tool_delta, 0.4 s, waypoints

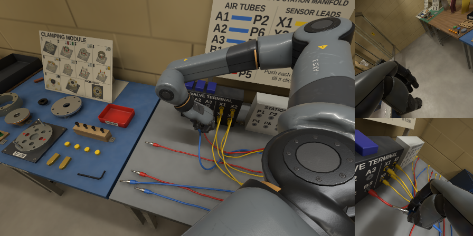R 85 495 400, 1 100 7, 98 1 -21, 6, tips 14 35 124, 24 56 126, 6 59 125, -14 43 56. L -542 101 -218, -1 100 0, 99 1 -14, 22, tips 16 -28 124, 25 -66 124, 6 -66 124, -13 -40 66. Base. Head -35 48. Camera 610, 0 74 67, 100 0 0

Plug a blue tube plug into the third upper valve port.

R524511507499500514494t507535484i498479491m500483492r500500500 L500500500500500500501t500500500i500500500m500500500r500500499 B500500500
